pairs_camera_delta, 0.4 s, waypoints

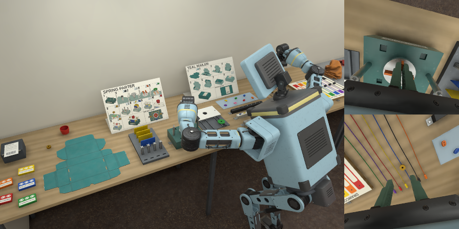R 819 -317 2182, 1 81 58, -99 9 -11, 40. L 98 94 1764, 2 81 59, -92 25 -31, 5. Base. Camera 2002, -1 -81 -58

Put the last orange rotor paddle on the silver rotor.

R: position x=+0 y=+0 z=+0 | L: position x=+0 y=+3 z=+2 grip=+15 | base forward=+0 left=+0 turn_left=+0.0
